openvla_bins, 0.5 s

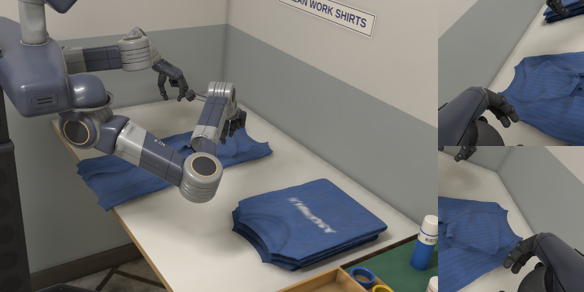R 21 -30 1629, -3 83 56, 32 -52 79, 31, tips 15 23 124, 24 69 125, 6 70 125, -10 40 66, -22 39 60. L -164 -174 1870, 4 88 47, -100 0 8, 32, tips 15 -23 124, 24 -70 126, 6 -70 125, -10 -40 66, -21 -39 60. Base. Camera 1692, 7 -88 -47

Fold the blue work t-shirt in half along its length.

128 128 128 128 128 128 84 128 128 128 128 128 128 128 128 128 128 128 128 128 128 128 128 128 128 128 128 128 83 128 128 128 128 128 128 128 128 128 128 128 128 128 128 128 17 128 129
